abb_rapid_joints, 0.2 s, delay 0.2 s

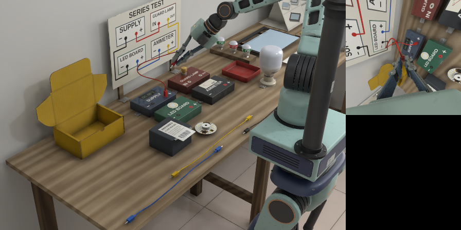R joints 74 59 67 106 -44 24 59, 616 -124 225, 56 34 -76, -61 -46 -65, 11. Torso joints 438. Base. Camera -503 1221 1090, 55 -64 -54, -76 -65 0
MoveAbsJ [73.7,59.3,67.3,106.0,-44.3,23.6,59.1], vmax, fine, tool0;
g_MoveTo 10.7;
Set_torso [437.5];
Set_base [0.0,0.0,0.0];

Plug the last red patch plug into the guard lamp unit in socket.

MoveAbsJ [62.7,45.5,49.1,108.2,-53.2,9.8,66.2], vmax, fine, tool0;
g_MoveTo 0.0;
Set_base [0.0,-0.1,0.0];
